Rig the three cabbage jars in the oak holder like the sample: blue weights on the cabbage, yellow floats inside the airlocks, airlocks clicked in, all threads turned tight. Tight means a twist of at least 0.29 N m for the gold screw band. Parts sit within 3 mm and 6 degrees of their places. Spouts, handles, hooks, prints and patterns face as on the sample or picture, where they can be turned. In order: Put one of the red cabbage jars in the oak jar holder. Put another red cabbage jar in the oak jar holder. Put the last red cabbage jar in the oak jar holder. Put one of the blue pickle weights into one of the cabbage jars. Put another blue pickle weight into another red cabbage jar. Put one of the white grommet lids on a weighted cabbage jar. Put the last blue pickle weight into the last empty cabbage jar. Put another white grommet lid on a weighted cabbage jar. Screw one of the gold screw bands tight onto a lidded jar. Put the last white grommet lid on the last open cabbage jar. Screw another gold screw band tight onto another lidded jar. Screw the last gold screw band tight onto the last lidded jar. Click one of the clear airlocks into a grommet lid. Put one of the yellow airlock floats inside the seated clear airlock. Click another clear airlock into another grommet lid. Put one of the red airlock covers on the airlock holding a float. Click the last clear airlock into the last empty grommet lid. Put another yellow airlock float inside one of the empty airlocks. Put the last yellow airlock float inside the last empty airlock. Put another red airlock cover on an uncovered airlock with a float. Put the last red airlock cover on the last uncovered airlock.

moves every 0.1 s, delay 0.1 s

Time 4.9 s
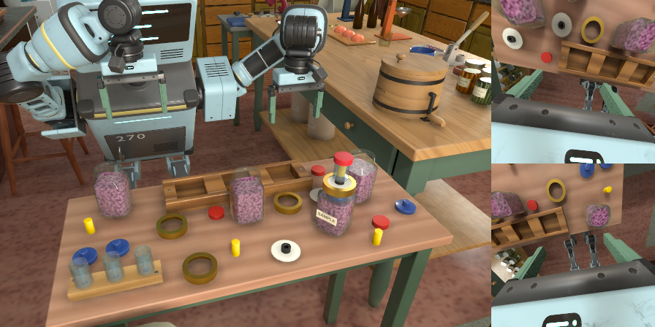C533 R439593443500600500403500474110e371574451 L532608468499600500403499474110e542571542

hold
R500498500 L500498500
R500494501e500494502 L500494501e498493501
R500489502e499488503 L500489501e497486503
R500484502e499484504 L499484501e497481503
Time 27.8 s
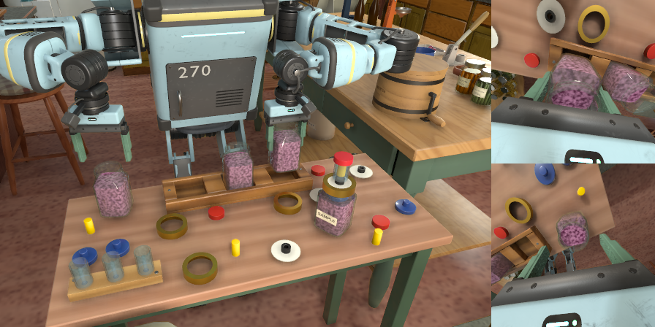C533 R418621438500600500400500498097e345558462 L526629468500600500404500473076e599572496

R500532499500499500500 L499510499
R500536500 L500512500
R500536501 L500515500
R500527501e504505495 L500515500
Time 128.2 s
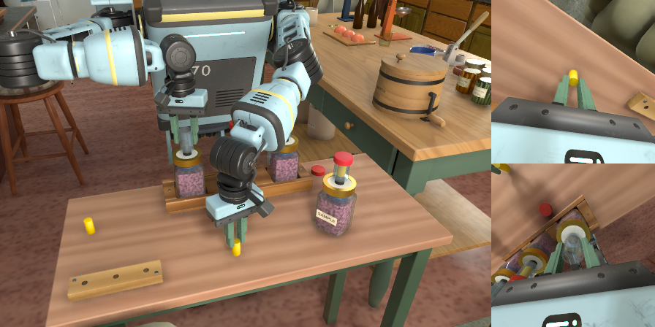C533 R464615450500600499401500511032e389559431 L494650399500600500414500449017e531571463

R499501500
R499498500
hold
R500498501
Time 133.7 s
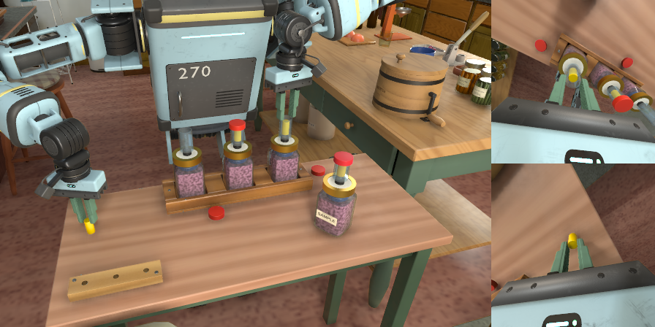C533 R408649417500600500401500512017e347572459 L526607468500600500414500448027e594530500

R501491500 L500492500
R504481502 L501485501501499500500e501491507
R512469507 L506480503501494500500e503489513
R521460513 L513479506500489500530
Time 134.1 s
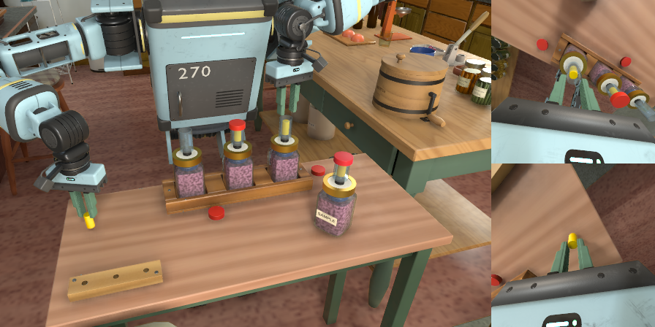C533 R409643417500600500401500512017e347571459 L527602468500600500415500447027e594529501

R527457516 L524487511500486500500
R531459518e512487486 L534499516500485500500e527515533
R533461519501500500500e516486482 L536515518500486500500e530527532
R534462520e519486481 L534528516500487500500
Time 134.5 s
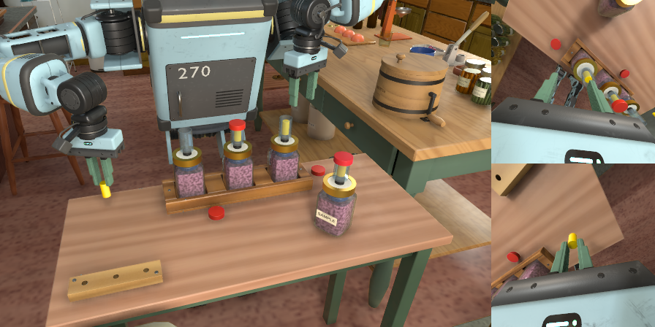C533 R421625424500600499401500512017e350566456 L538598473500600500428500430057e601530513

R535464521 L529537513501489500500
R536465521 L523541511500491500500
R536467521 L517544508500493499500
R537468521 L513546506500494499500
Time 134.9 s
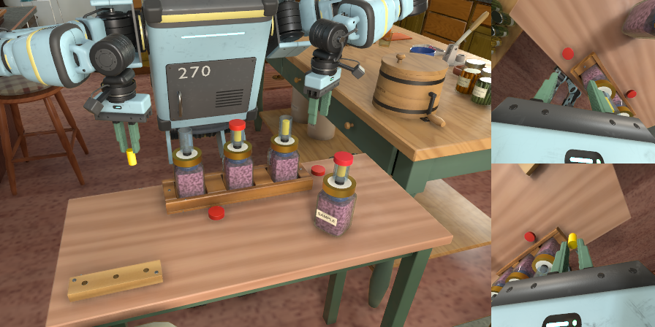C533 R435611433500600500401500512017e359560447 L549613478499600500439500421057e611543524

R539469522e537479479 L510548505500494500500
R540472523e540477481 L508548504500494500500e504529499
R540476523e541479484 L506547503500495500500e503532497
R537483522e539484487 L503545502500496500500e502531496
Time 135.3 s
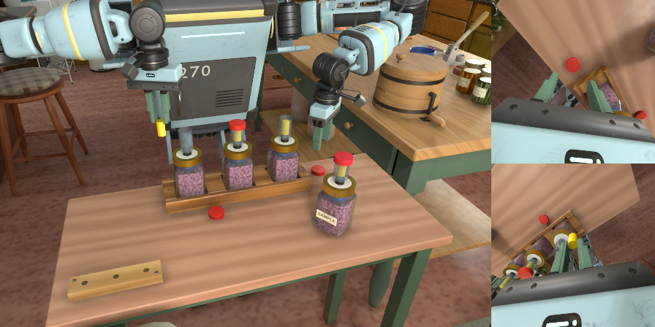C533 R454596444499600500401499512017e376551437 L554636481500600501447501415057e613554524

R526496516e528492491 L502533500499497500500e499519495
R515506509501500499500 L500521500499498500500e499510496
R506507503 L499510500
hold
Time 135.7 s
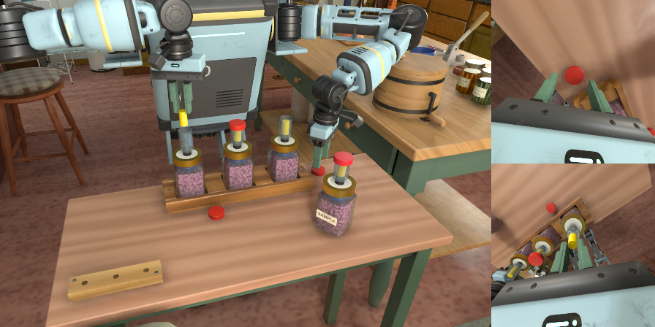C533 R464594450499600500401499512017e389547433 L555649481500600500451500413057e613563522

hold
hold
R499504501499500500500 L500507499
R499508502 L499514498500500499500
R499512501 L499517499
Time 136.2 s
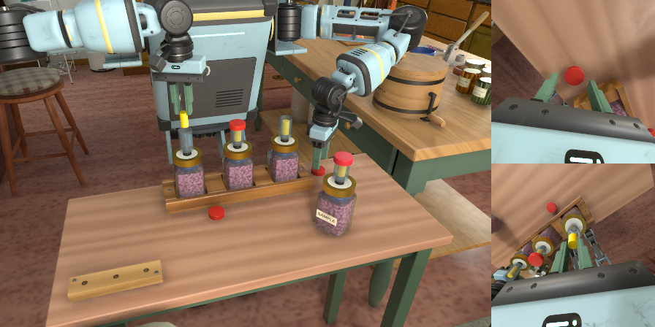C533 R464595450500600500401500512017e389548433 L554651481500600500451500413057e613564522

R499514501 L500515499500500500472
R499516501 L500510500
R500516500 L500503500
R500513500
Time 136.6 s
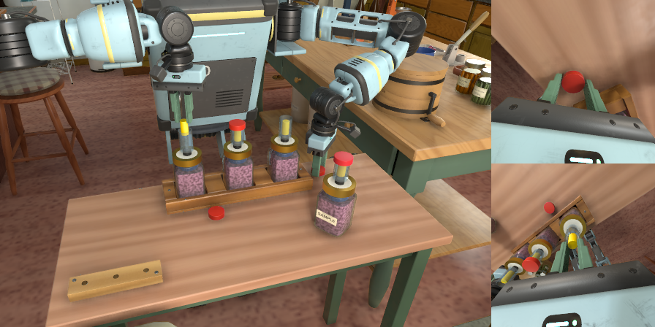C533 R463602450500600500401500512017e389551432 L554657481500600500451500413040e612567519

R499509500
R500505499
R500502500
hold
